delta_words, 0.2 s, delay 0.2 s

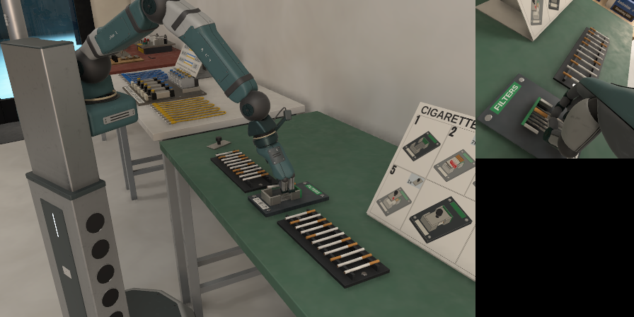R 91 547 1100, 6 90 44, 36 39 -85, 0, tips 18 37 106, 19 53 108, 6 44 69. Base. Camera 590, -2 38 92, 100 6 0

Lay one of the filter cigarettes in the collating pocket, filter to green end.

R down 12 tipaway 0t500503499i500498499m500500500
